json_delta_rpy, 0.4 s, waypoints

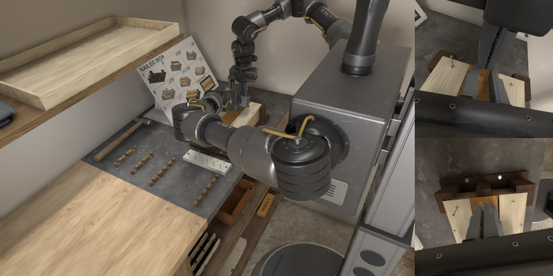R 514 -331 926, 0 0 -100, -99 -16 0, 3. L 510 -316 905, 14 -86 -49, -99 -16 0, 18. Base. Camera -36 672 1589, 48 -62 -62, -83 -56 -9

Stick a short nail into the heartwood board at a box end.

{"right": {"position": {"x": -0.1, "y": 0.0, "z": -1.1}, "grip": 0.00}, "left": {"position": {"x": 0.0, "y": 0.0, "z": -2.0}, "rotation": {"roll": 0.2, "pitch": -0.1, "yaw": -0.3}, "grip": 0.00}, "base": {"forward": 0.0, "left": 0.0, "turn_left": 0.1}}
